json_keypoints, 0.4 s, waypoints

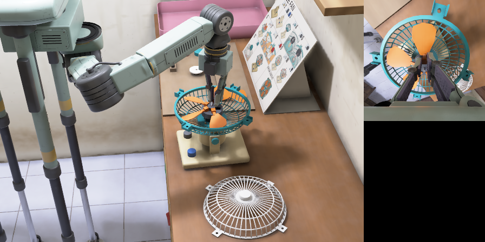R 622 -129 181, -1 -1 -100, 91 -41 -1, 11. Base. Camera 578 -1473 1084, -3 81 -59, 100 2 -3
{"arm": {"points": [624.0, -128.6, 301.1, 608.4, -122.9, 181.2, 636.5, -135.7, 180.9]}, "base": [0.0, 0.0, 0.000]}

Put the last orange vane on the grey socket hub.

{"arm": {"points": [624.0, -128.7, 301.1, 601.6, -119.8, 181.3, 643.4, -138.8, 180.9]}}
